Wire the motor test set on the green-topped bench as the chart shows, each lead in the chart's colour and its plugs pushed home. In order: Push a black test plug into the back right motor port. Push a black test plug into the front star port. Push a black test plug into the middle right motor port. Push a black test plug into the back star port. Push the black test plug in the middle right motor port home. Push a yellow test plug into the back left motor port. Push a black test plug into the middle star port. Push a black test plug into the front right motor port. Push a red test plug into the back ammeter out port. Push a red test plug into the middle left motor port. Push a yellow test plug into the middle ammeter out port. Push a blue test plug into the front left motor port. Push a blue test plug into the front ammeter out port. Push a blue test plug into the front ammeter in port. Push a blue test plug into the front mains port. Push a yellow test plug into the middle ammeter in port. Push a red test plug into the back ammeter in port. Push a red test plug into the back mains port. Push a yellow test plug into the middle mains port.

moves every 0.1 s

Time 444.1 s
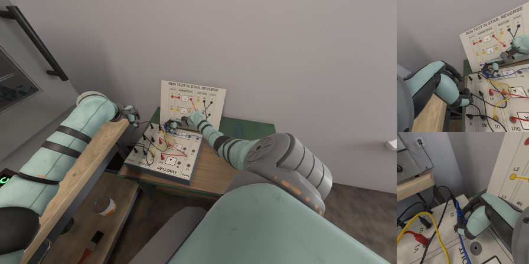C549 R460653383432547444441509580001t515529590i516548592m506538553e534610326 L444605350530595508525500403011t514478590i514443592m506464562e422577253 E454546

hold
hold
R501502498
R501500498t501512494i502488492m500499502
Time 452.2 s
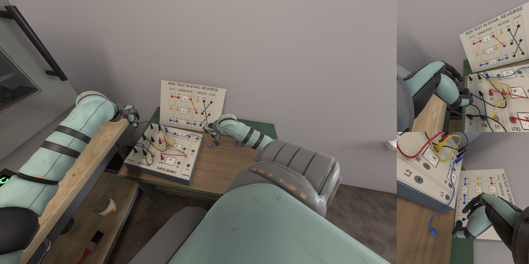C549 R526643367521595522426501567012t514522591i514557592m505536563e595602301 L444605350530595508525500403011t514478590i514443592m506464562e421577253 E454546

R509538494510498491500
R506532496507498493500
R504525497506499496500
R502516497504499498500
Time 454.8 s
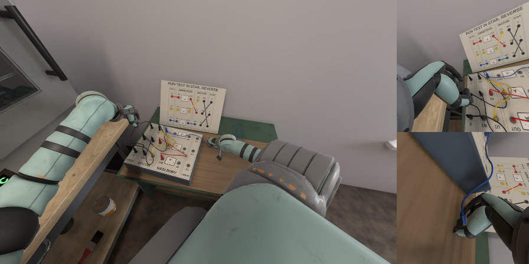C549 R534673371523594526424500565006t514526591i515552592m505536563e592607297 L444605350530595507525500403011t514478590i514443592m506464562e421577252 E454546

Ri500495500
Rt500502500i501495500
Ri501495500
Rt500500499i500498499
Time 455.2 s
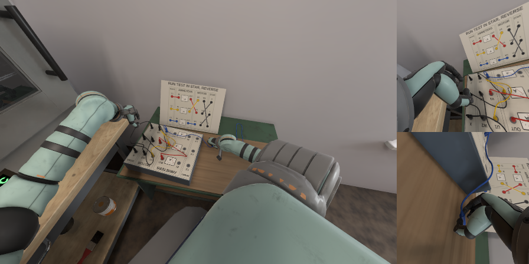C549 R534673371523594526424500565002t514527591i516548593m505536563e592607297 L444605350530595508525500403011t514478590i514443592m506464562e421577253 E454546

Rt501504497i501495496m500500498
Rt501508495i501492494m500500497
Ri502492495
Rt501509496i502491496m500500497
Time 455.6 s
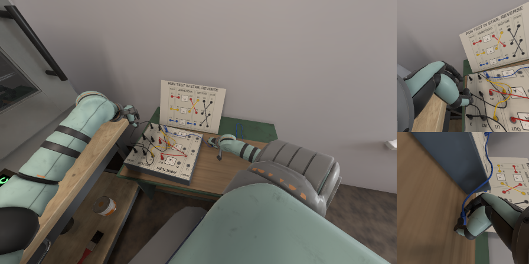C549 R534673371523594526424500565001t515528589i516547590m505536560e592607297 L444605350530595507525500403011t514478590i514443592m506464562e421577253 E454546

Rm500500497
Rt501507498i500493497
Rt501504499i499496498m500500498
Rt500502499i499498499m500500499
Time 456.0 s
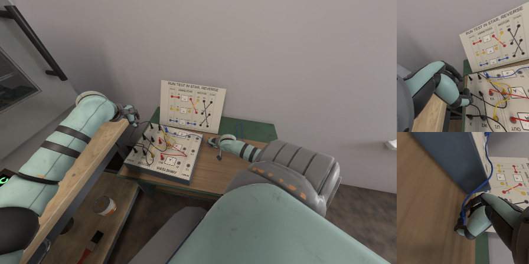C549 R534673371523594526424500565001t514528590i517547592m505536557e592607297 L444605350530595508525500403011t514478590i514443592m506464562e421577253 E454546

Rt500500499i501500500m500500501
Rt500499499i501500499
Rt500499499i501501499
Rt500498500i501502499
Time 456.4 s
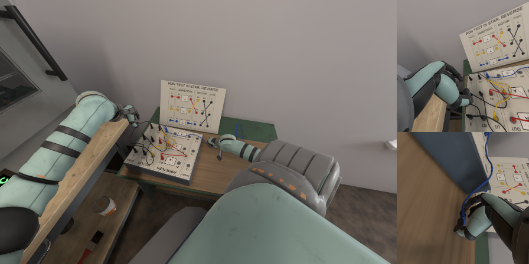C549 R534673371523594527424500565003t514526589i518548591m505536558e592607297 L444605350530595508525500403011t514478590i514443592m506464562e421577253 E454546

Rt500496502i501504500
Rt500496500
Rt500498500i499505500m500500502
Rt500501500i498504500m500500503
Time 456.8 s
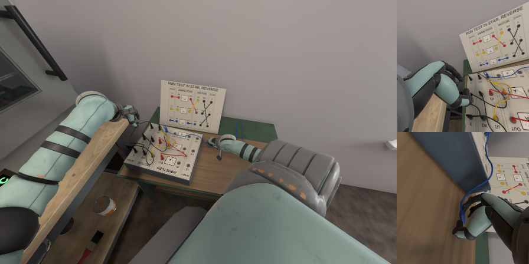C549 R534673371523594527424500565009t514523589i518552591m505536558e592607297 L444605350530595508525500403011t514478590i514443592m506464562e421577253 E454546

Rm500500503
Ri498501501m500500502
Rm500500502
R501497499i498500500
R501495500
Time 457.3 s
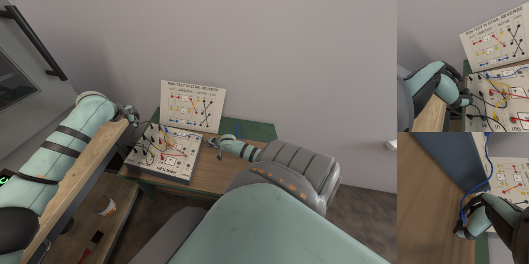C549 R534673371523594527424500565009t514524590i515555592m505536562e592607297 L444605350530595508525500403011t514478590i514443592m506464562e421577253 E454546

hold
hold
Ri500499500
Rt501504500i501495500
hold
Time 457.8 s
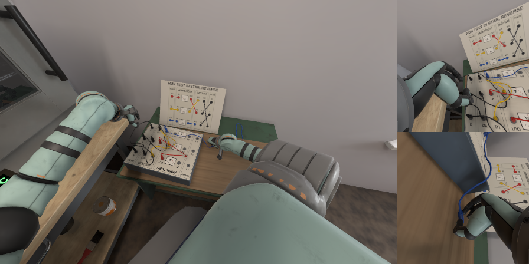C549 R534672371523594527424500565006t514526590i515552592m505536562e592607297 L444605350530595508525500403011t514478590i514443592m506464562e421577253 E454546

Ri501495500
Rt500502500i500495500
Ri500495500
Rt500498500i500499499
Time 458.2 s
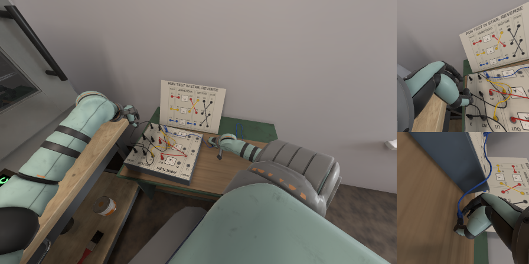C549 R534672371523594527424500565002t515528590i515548592m505536562e592607297 L444605350530595508525500403011t514478590i514443592m506464562e421577253 E454546

Rt501502498i501497497m500500499
Rt501507496i502494495m500500497
Rt501509496i502492496
Rm500500497
